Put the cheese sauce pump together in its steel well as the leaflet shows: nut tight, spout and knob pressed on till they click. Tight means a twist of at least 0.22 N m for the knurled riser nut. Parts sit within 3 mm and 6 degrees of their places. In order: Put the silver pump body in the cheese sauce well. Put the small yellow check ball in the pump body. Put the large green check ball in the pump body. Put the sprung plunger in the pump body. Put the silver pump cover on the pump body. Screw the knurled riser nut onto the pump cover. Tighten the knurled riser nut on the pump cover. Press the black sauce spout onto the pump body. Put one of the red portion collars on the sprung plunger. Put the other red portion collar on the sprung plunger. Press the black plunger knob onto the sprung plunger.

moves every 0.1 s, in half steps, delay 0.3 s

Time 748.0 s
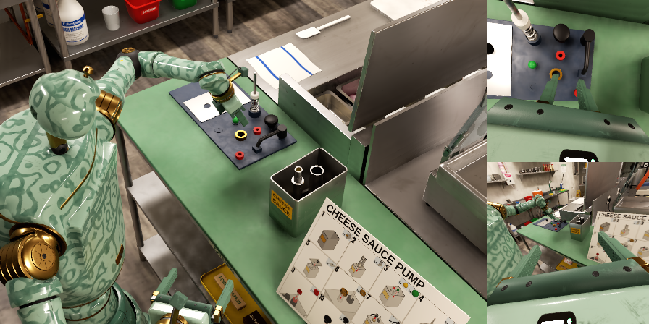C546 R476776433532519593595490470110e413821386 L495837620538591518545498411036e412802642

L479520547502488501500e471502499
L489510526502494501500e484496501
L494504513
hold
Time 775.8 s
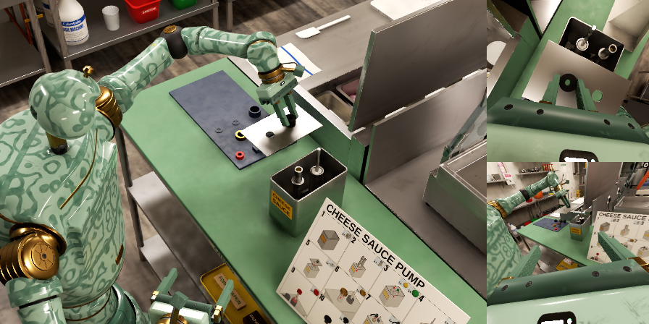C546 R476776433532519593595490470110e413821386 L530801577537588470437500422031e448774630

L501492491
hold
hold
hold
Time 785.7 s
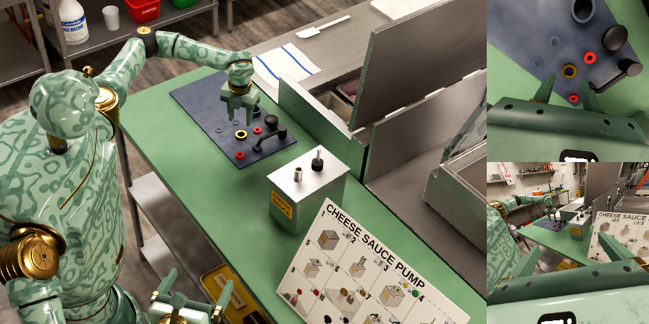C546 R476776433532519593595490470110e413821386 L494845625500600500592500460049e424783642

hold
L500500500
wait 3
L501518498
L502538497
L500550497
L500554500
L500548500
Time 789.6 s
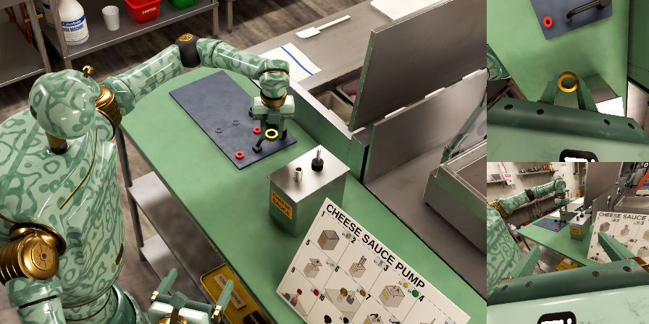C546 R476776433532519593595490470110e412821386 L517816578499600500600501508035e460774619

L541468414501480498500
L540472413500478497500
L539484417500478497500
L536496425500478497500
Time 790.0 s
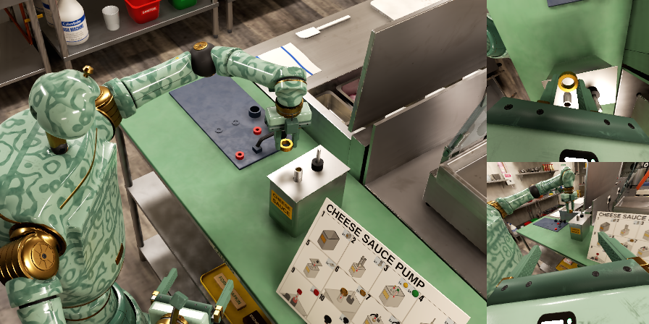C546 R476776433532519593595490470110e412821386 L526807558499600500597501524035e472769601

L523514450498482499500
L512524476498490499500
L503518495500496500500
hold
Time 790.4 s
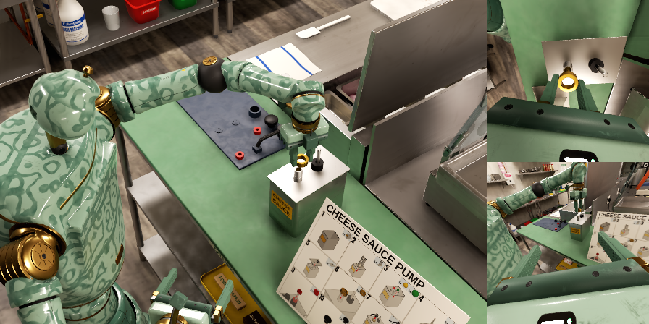C546 R476776433532519593595490470110e412821386 L535803540499600500592500540035e478766580

hold
hold
hold
hold
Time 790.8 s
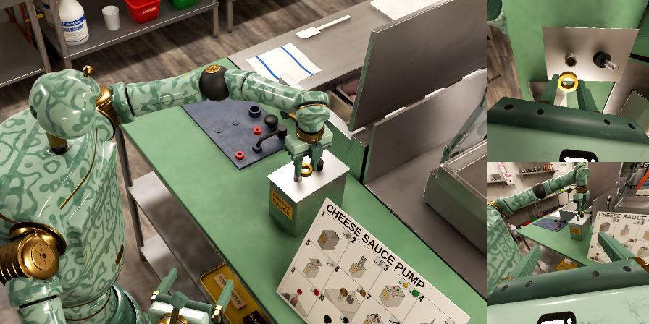C546 R476776433532519593595490470110e412821386 L537807537499600500590501545035e479768577

hold
hold
L499498502
hold
L497498500
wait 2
L490502515
L481506530
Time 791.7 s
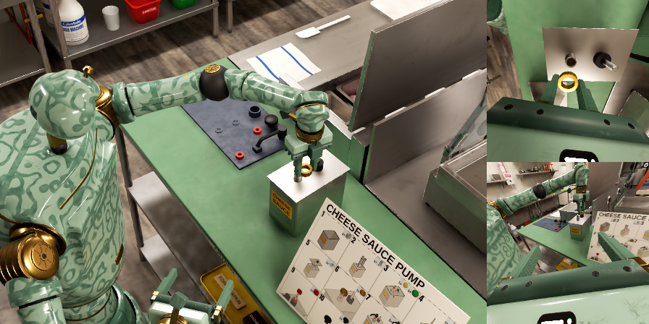C546 R476776433532519593595490470110e412821386 L537807537499600500590501544035e479768577

L481510533
L485514524
L490518510500500500500
L496520502
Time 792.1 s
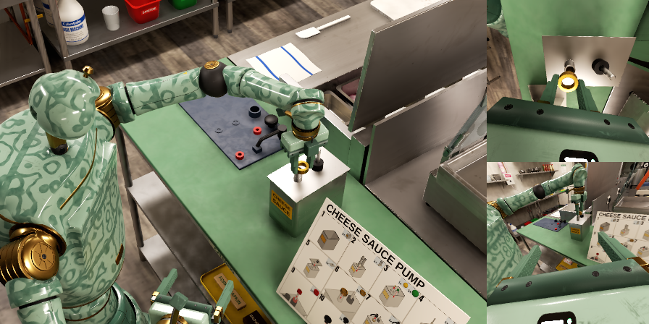C546 R476776433532519593595490470110e412821386 L534808541500600500590500544035e478769582

hold
L497504500
hold
hold
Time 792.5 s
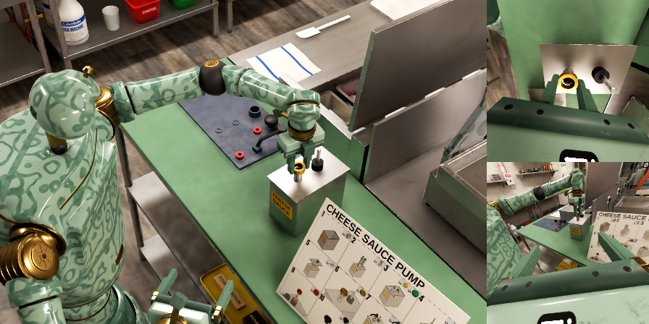C546 R476776433532519593595490470110e412821386 L533812543500600500590500545035e478772587

L497498500
L497494500
L499494502
L502498504
L502506504
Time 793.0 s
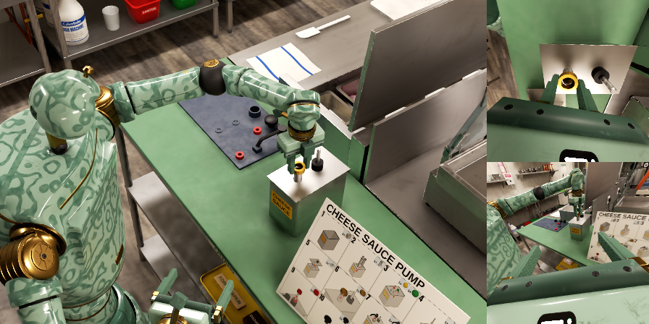C546 R476776433532519593595490470110e412821386 L533811543500600500590500545035e478772587

L499510502
L499508502
hold
hold
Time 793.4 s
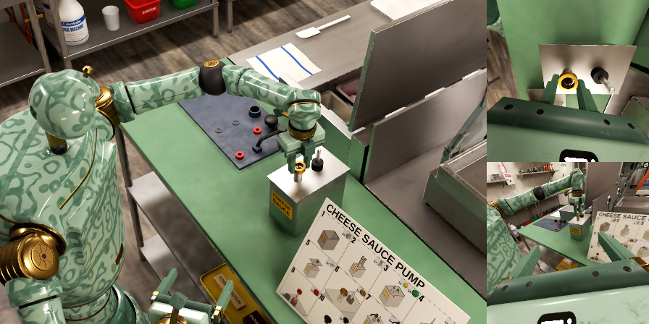C546 R476776433532519593595490470110e412821386 L533812544500600500590500544035e478772587

L499516502
L499532502
L499532502
L499524502
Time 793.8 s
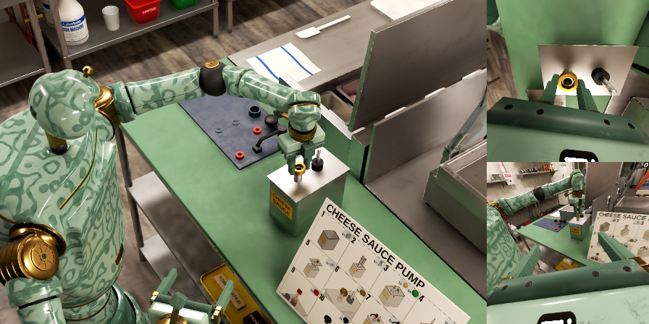C546 R476776433532519593595490470110e412821386 L533813544500600500590500544034e478772587

L499512502
hold
hold
L499504502500544500500
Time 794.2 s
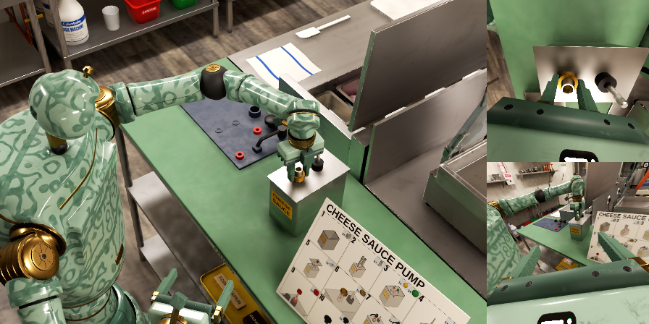C546 R476776433532519593595490470110e412821386 L533819544500600500590500544034e478776588

L499504502500590500500
L500504503500608500500
L500504503499610502500
L500504503499610502500
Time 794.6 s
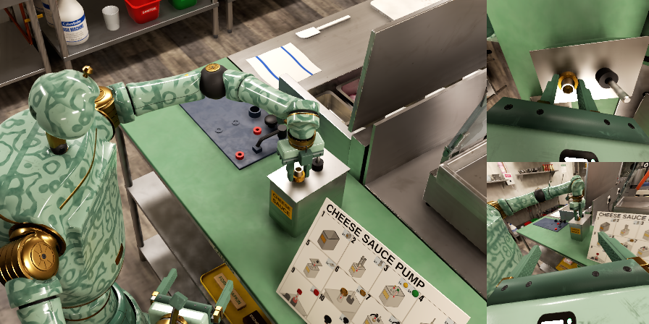C546 R476776433532519593595490470110e412821386 L533819544500600500597500523034e478776588

L500504503500608500500
L500504503500608500500
L500504503502608501500
L500504503502610501500
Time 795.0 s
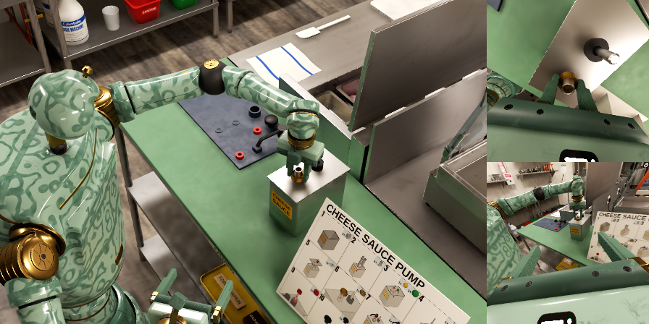C546 R476776433532519593595490470110e412821386 L533819544500600500583500444034e477773589

L500504503499610502500
L500504503500608503500
L500504503502610501500
L500504503499610502500
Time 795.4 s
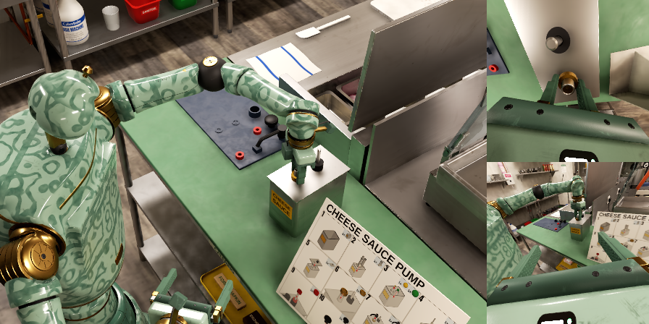C546 R476776433532519593595490470110e412821386 L533819544500600500515500401034e477770589

L500504503499610502500
L500504503499610502500
L500504503499610502500
L499504502500610503500
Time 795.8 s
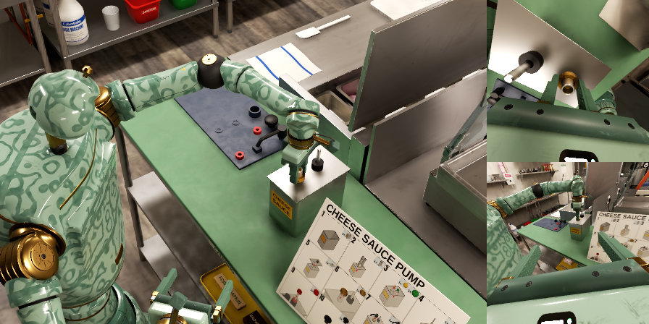C546 R476776433532519593595490470110e412821386 L533819544500600500438500422034e477767588

L499504502500610503500
L499504502500608503500
L499504502500610503500
L499504502500610503500
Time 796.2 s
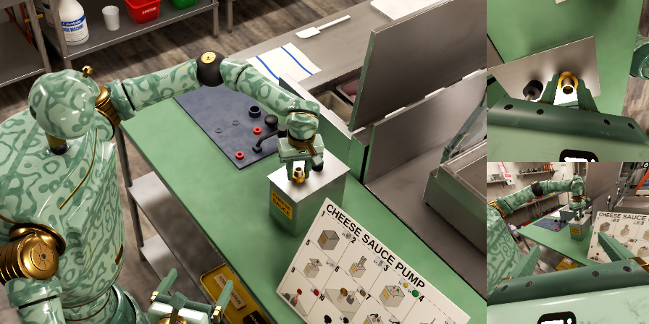C546 R476776433532519593595490470110e412821386 L533819544500600500400500493034e476765588

L499502502500608503500
L499502502500610503500
L498502503502602504500
L498502503502564504500
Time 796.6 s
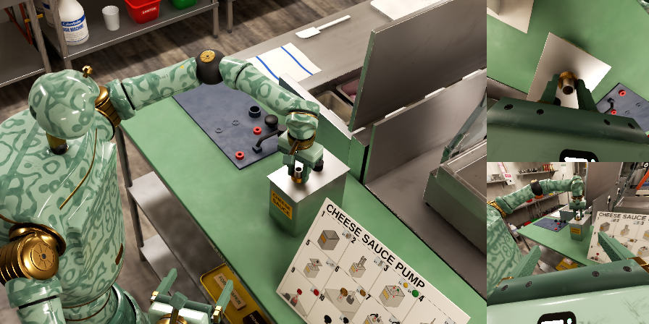C546 R476776433532519593595490470110e412821386 L533820544501600500427501568034e476763588

L498502503502522501500
hold
hold
L499498502500500500500
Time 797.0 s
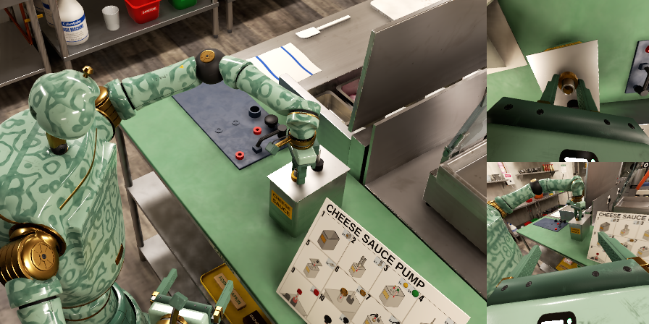C546 R476776433532519593595490470110e412821386 L533820544500600499477500597034e476762587

hold
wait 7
L499500502502456501512
L499502502503412500500
L497502500503398500500
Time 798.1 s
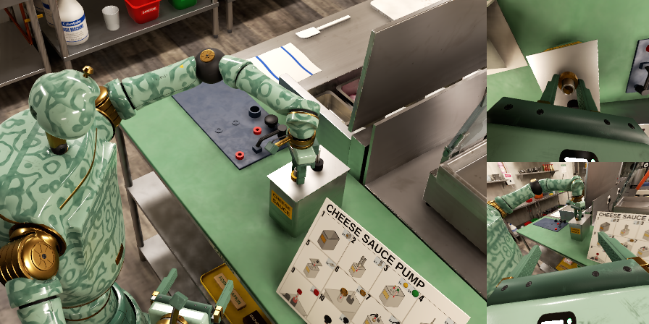C546 R476776433532519593595490470110e412821386 L533820544500600499477501597034e476762588

L498502499500396500500
L500500500500394500500
L499500502500394500500
L498500499501394498500
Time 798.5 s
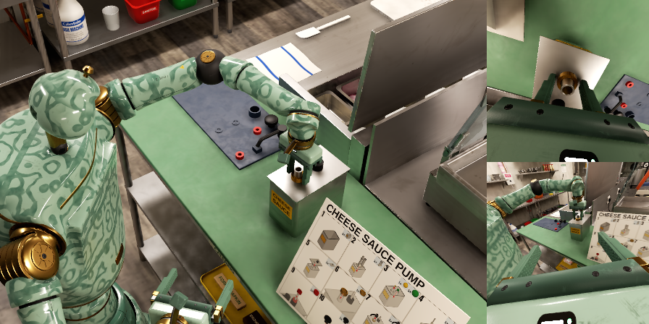C546 R476776433532519593595490470110e412821386 L533820544500600500432499573046e476763587

L498498499501396498500
L498498499500396500500
L499500502500394500500
L499500502501394498500
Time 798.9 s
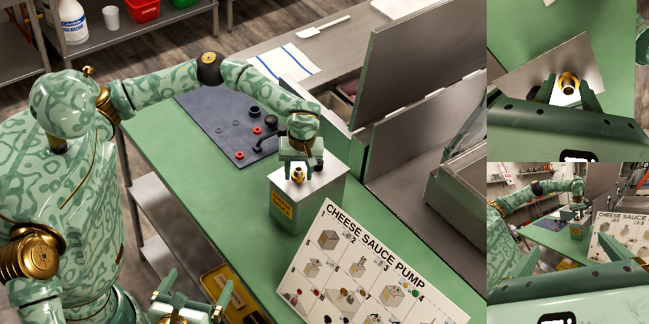C546 R476776433532519593595490470110e412821386 L533820544499600500400499491046e476765587

L500498500501394498500
L500498500501396498500
L498498499500396500500
L497500500500396500500
